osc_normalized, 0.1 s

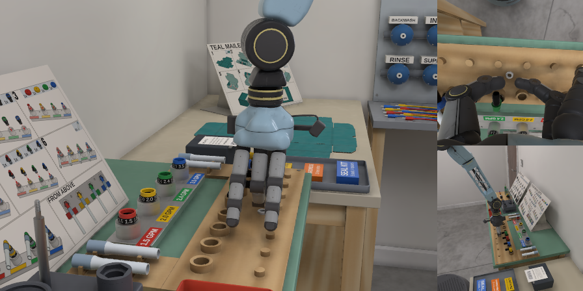R 639 -146 27, 0 0 -100, 36 93 0, 17, tips 0 -21 158, 30 125 157, 0 19 161, -30 124 157. Camera 844 692 375, -14 -95 -28, -99 15 0

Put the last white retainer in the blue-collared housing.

[0.000, 0.000, -0.037, 0.000, 0.000, 0.000, 0.77, 0.000, 0.000, 0.000, 0.000, 0.000, 0.000, 0.000, 0.000, 0.000, 0.000, 0.000, 0.000]
